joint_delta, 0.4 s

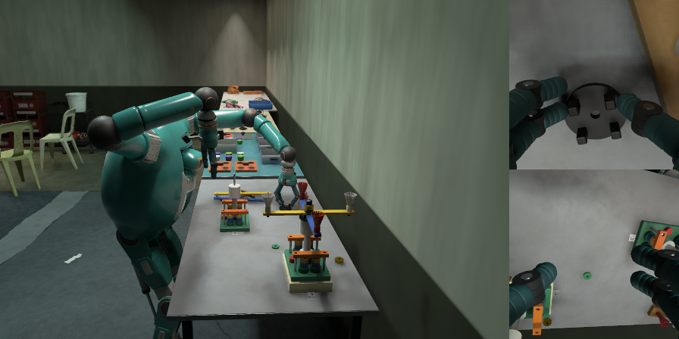R joints 89 112 -51 119 129 -96 -76, 314 -346 1137, -1 21 -98, -40 90 20, 60, tips 0 -39 145, 12 37 147, -12 38 146. L joints 99 48 -102 80 -80 63 25, 544 182 824, 0 1 -100, 91 -40 0, 39, tips 0 27 144, 12 -29 146, -12 -29 146. Torso joints 464. Base. Camera 605 -1543 1506, -12 95 -29, 99 13 1

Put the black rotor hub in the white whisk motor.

R500500500500500500500501t500500500i500500500m500500500 L500499499500500498500498t500498502i500506501m500505501 B500500500
